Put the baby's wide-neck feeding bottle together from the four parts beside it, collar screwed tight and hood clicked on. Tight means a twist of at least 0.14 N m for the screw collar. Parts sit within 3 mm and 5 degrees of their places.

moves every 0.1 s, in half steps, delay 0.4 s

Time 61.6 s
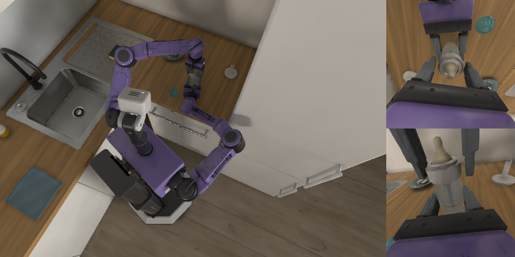C566 R505785452514514598599500486055e549745340 L505771449500600500408500539068e422723436

L500500500500348500500e500510507
L500500500500340500500
L500500500500338500500
L500500500501336502500
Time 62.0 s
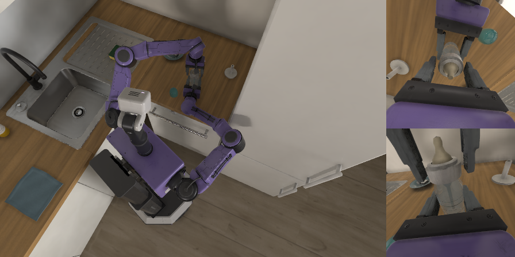C566 R505785452514514598599500486055e549745340 L505771449500600500400500503068e422723436

L499500498501336502500
L502500499500336500500
L500500500502336499500
L500500500502336499500
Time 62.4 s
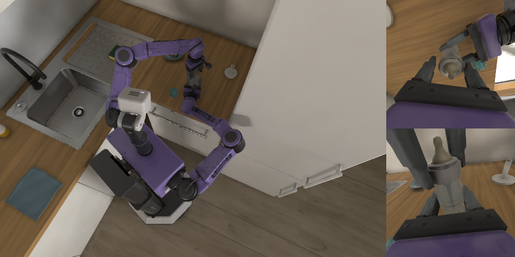C566 R505785452514514598599500486055e549745340 L505771449500600500432500427068e422724437

L500500500500336500500
L500500500500336500500
L500498500500336500500
L500498500501336502500
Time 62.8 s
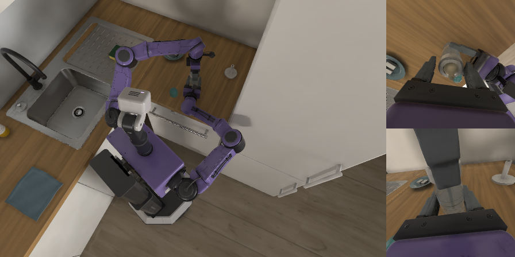C566 R505785452514514598599500486055e549745340 L505771449500600500513500401068e422725437

L499500498500336500500
L500500500500336500500
L500500500500336500500
L500500500500336500500e503514508
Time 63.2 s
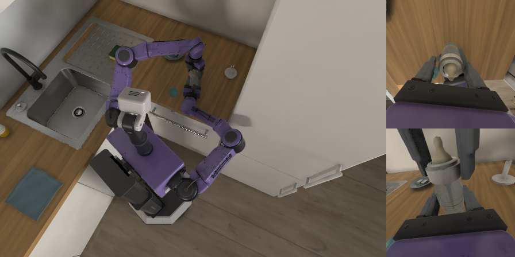C566 R505785452514514598599500486055e549745340 L505771449500600500585500447068e422726438

L500500500500336500500
L499500498500338500500
L500500500500346500500
L500500500500362500500
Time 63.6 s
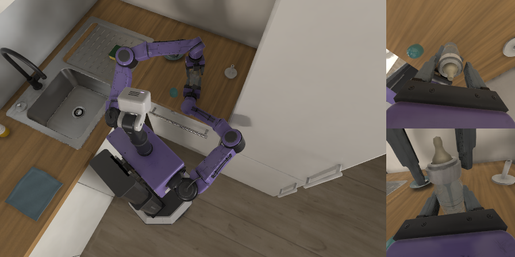C566 R505785452514514598599500486055e549745340 L505771449500600500595500531068e422727438

L500500500500402500500
L500500500500444500481
hold
hold
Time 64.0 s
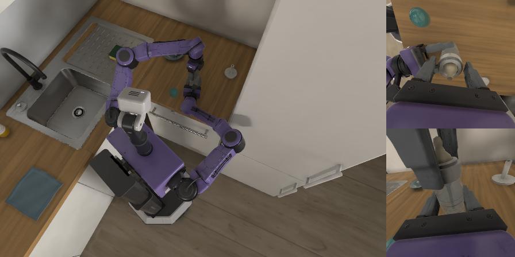C566 R505785452514514598599500486055e549745340 L505771449500600500539500592068e422729439

L500500500
hold
hold
L500500500500534500508
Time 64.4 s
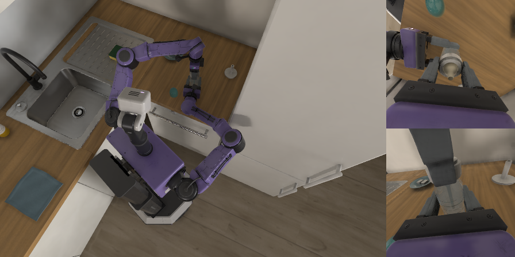C566 R505785452514514598599500486055e549745340 L505771449500600500507500600053e423730440

L500500500500568500500
L500500500500608500500
L500500500500632500500
L500502500500646500500
L500502500501654502500
L500502500500656500500
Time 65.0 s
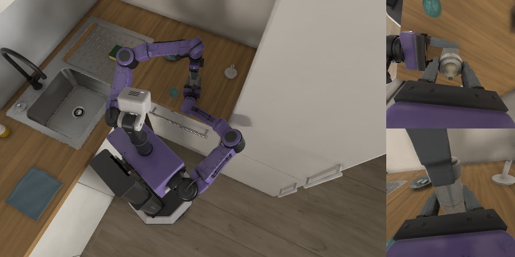C566 R505785452514514598599500486055e549745340 L505771449500600500519500598053e422730440

L500502500500658500500
L500502500500658500500
L500502500500658500500
L500502500500658500500
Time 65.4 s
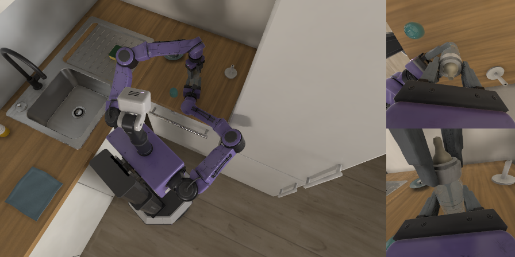C566 R505785452514514598599500486055e549745340 L505771449500600500580500560053e422728439

L500502500500658500500
L500502500500658500500
L500502500500658500500
L500502500500658500500
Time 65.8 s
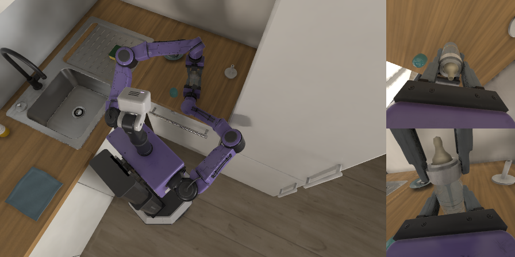C566 R505785452514514598599500486055e549745340 L505772449500600500598500480053e422726438

L500502500500658500500
L500502500500658500500
L500502500500658500500
L500502500500658500500
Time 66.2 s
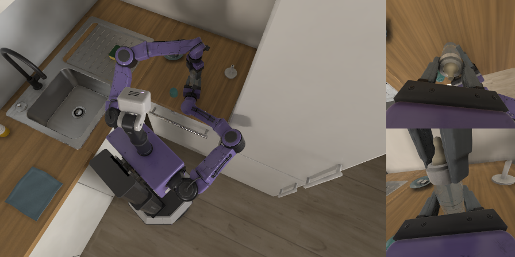C566 R505785452514514598599500486055e549745340 L505772449500600500550500413053e422725437

L500502500500658500500
L500502500500658500500
L500502500500654500500
L500502500500642500500
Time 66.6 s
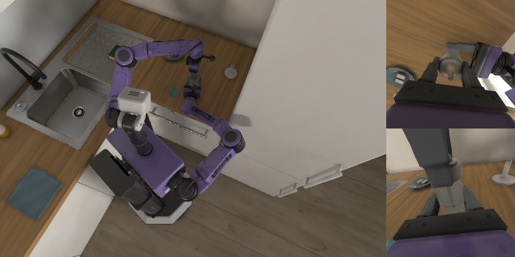C566 R505785452514514598599500486055e549745340 L505772449500600500468500405053e422724437

L500502500500624500500
L500502500500600500500
L500502500500580500500
L500500500500562500500
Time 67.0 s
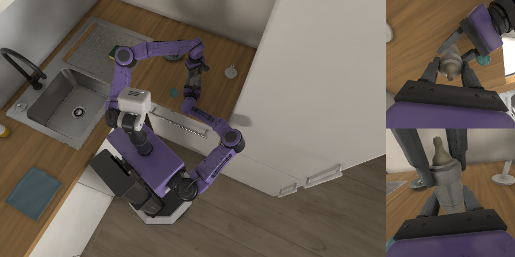C566 R505785452514514598599500486055e549745340 L505772449500600500408500461053e422723436

L500500500500546500500
L500500500500532500500
L500500500500520500508
hold
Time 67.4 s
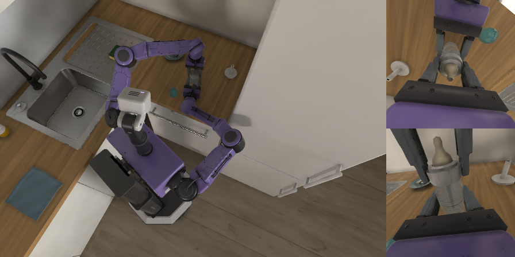C566 R505785452514514598599500485055e549745340 L505772449500600500402500519053e422723436

hold
hold
hold
hold
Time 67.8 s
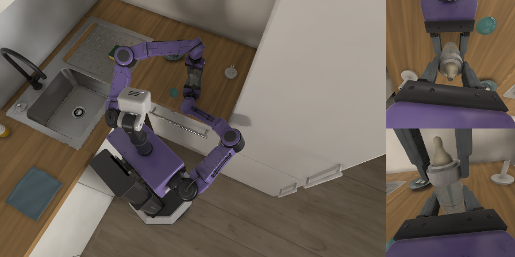C566 R505785452516514598599500484055e548745340 L505772449500600500407500537055e422723436

hold
L500500500500502500519
hold
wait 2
L499492498500486500500
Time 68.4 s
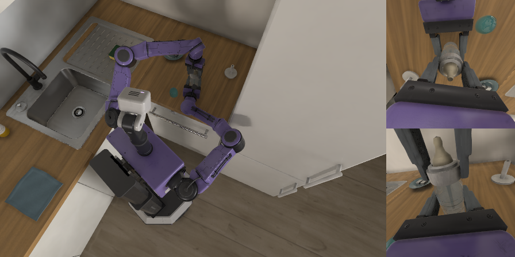C566 R505785452515514598599500485055e549745340 L505772449500600500408500539054e422723436

L499476498500462500500
L500454500500432500500
L500436500500406500500
L500424500500388500500
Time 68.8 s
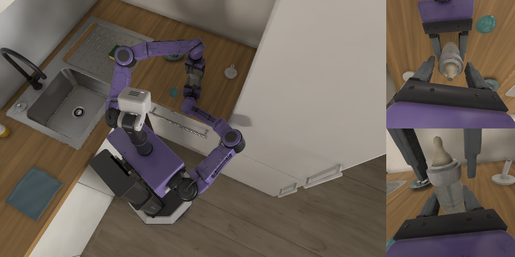C566 R505785452514514598599500486055e549745340 L505772449500600500408500539073e422723436

L500420500500376500500
L491424494498374497500
L474438487494374487500e458494503
L450456474490376475500e407516521
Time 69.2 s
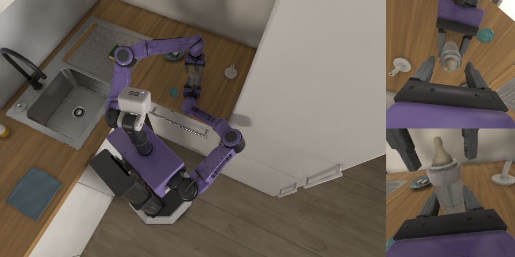C566 R505785452514514598599500486055e549745340 L505765449500600500400500504073e423721435

L425478467488378465500
L412506462485384457500
L405542459482392454500
L414578460481410455500
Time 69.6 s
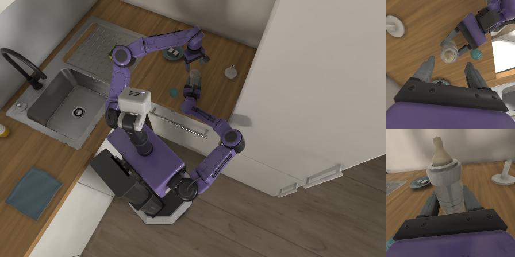C566 R506785452514514598599500486055e549745340 L503754448503600499419502441073e422717432

L426608464481432459500
L440624466483452465500
L449630470485464472500
L460618474488472476500
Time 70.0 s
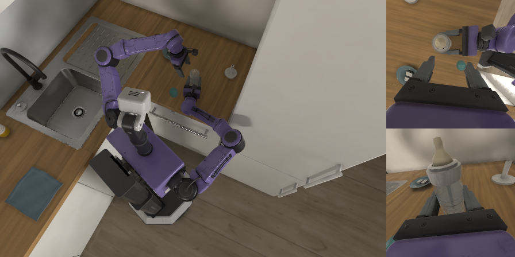C566 R505785452514514598599500486055e549745340 L490756443526597501470509405073e399725437

L468598479490480482500
L479570483494486487500
hold
L495518496
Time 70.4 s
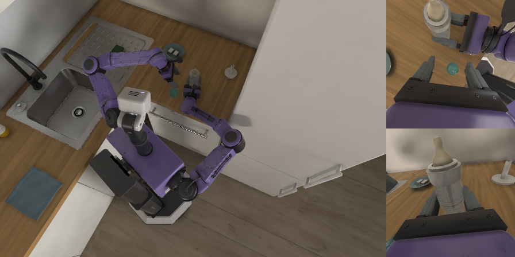C566 R505785452514514598599500486055e549745340 L480775438543590503499504400073e377744437

hold
hold
hold
hold
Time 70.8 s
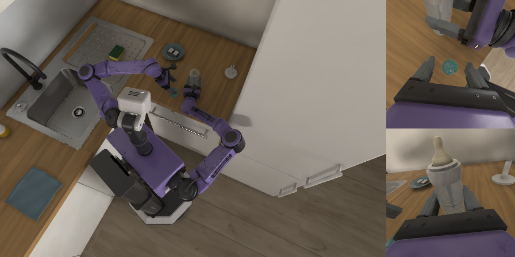C566 R505785452514514598599500486055e549745340 L477785436549587503506500400073e368754433

L500514497
L500528497
L502538496
L500540497
L500540497
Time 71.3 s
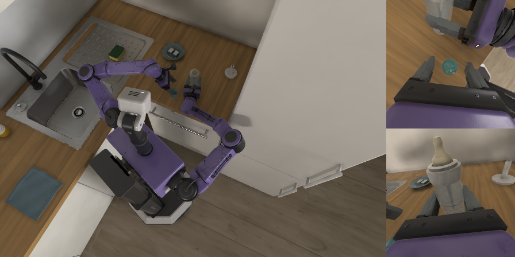C566 R505785452514514598599500486055e549745340 L477786436549587503507500400073e368755433

L499540498
L500540500
L500536500
L500526500
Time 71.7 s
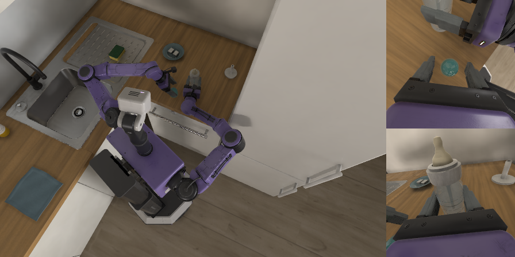C566 R505785452514514598599500486055e549745340 L477791435549587503507500400073e367756432

hold
hold
hold
hold
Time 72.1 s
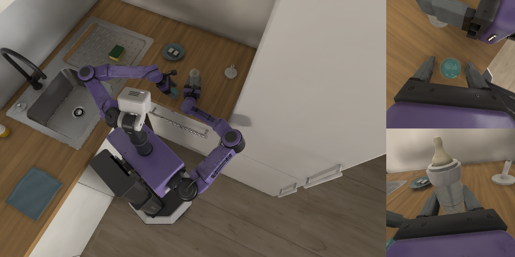C566 R505785452514514598599500486055e549745340 L477797435549587503507500400073e366757432

L502500499500500500472
hold
hold
hold
hold
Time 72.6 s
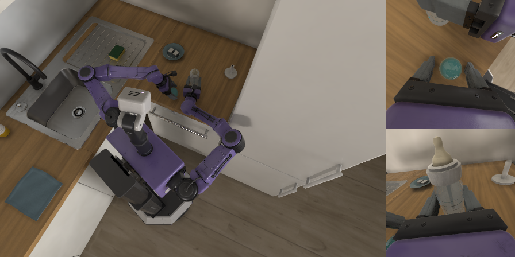C566 R505785452514514598599500486055e549745340 L477799435549587503507500400073e366757432

hold
L504470502
L508436504
L513396508
L519372509500498500500
L531358513500496500500
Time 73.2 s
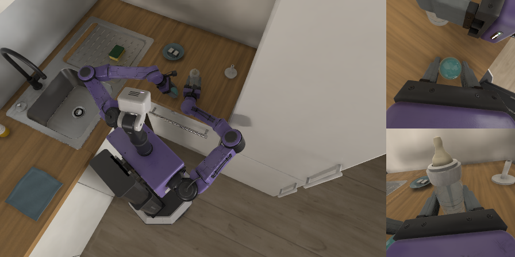C566 R505785452514514598599500486055e549745340 L477799435549587503507500400050e366757432

L543354516
L558358523500494500500
L569364529500494500500
L583380535499492498500e593420518
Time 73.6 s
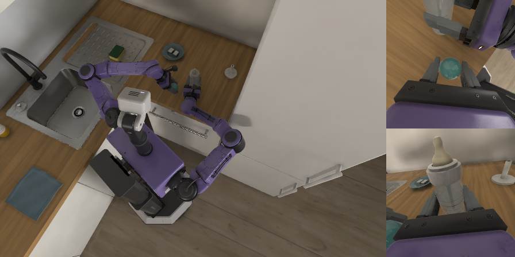C566 R505785452514514598599500486055e549745340 L478789436549587504507500400050e369753434

L591398539500492497500e598430514
L595432541
L592466541502494499500
L577508534
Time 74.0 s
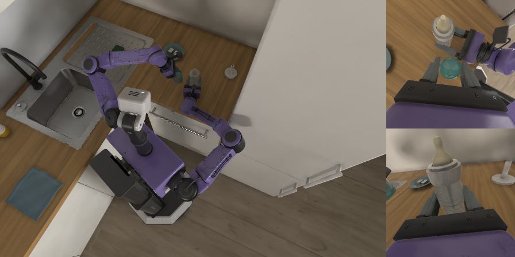C566 R505785452514514598599500486055e549745340 L485767439549587505509500400050e379741437

L557542526
L533562516
L514566510
L504548502
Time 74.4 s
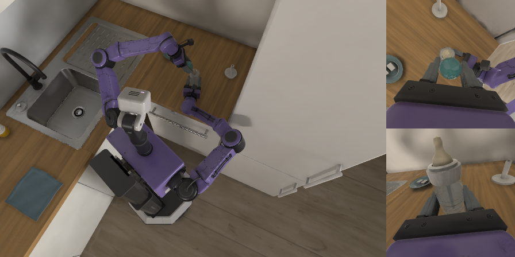C566 R505785452514514598599500486055e549745340 L498752445549587506513500401050e394731439

L500528500
hold
hold
hold
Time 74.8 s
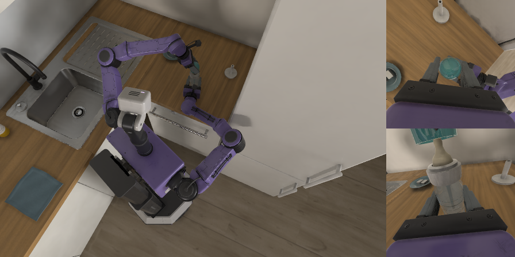C566 R505785452514514598599500486055e549745340 L508758449549587507515500401050e400731440

hold
L498506501
L498512501
L498516501
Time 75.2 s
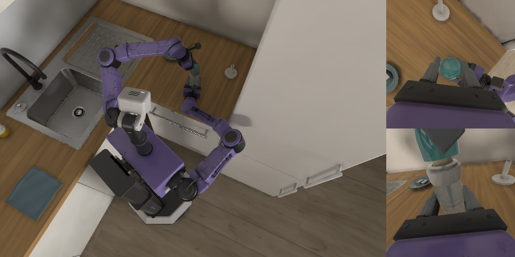C566 R505785452514514598599500486055e549745340 L508761449549587507515500401050e399733441

L497518500
L499518498
L499518498
L500512500
hold
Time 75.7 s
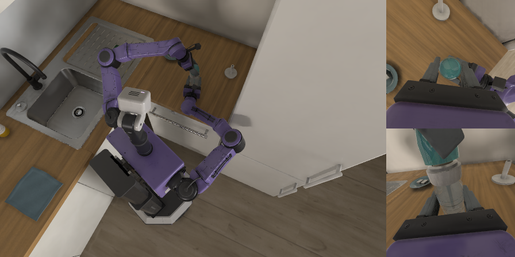C566 R505785452514514598599500486055e549745340 L507763449549587507515500401050e399733441

hold
L500502500
L500498500
hold
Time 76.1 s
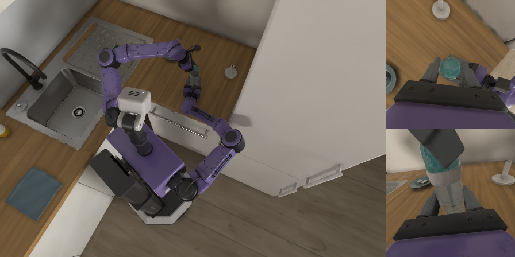C566 R505785452514514598599500486055e549745340 L507765449549587508515501401050e398734441

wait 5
R500500500500500500526 L500498500500500500524
hold
hold
hold
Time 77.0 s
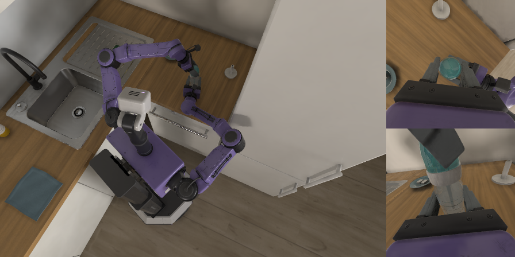C566 R505785452514514598599500486055e549745340 L507765449549587507515500401050e398734441

R499500496 L497496500
R497496478 L488476496
R493492456 L473452497
R492484433 L455428492
R490478419 L439416489
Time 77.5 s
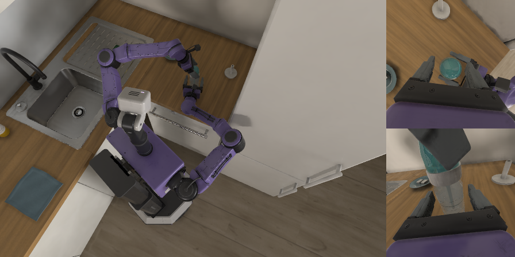C566 R505785452514514598599500486081e549745340 L507765449549587507515500401074e398734441

R489470415 L426414488
R489466418 L420420487
R489464429 L426432488
R493466444 L439448489
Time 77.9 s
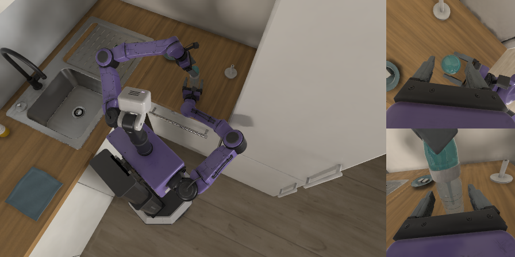C566 R505784449514514598599500486081e551743337 L505761449549587507515500401074e396733440

R495476465 L460466492
R499486481 L478482496498500501500
hold
hold
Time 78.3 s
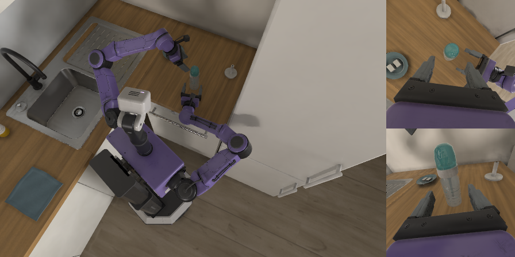C566 R503779435514514598599500486081e554737331 L493746447549587508515500401074e388731438

hold
hold
hold
hold
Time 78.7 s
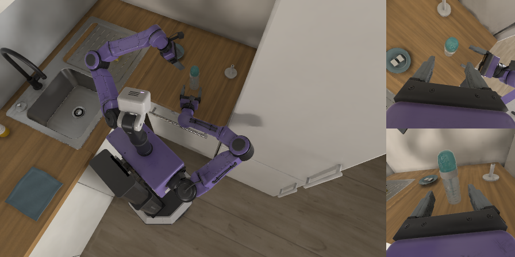C566 R502776430514514598599500486081e555735328 L487742446549587507515500401074e385731436

hold
hold
hold
hold
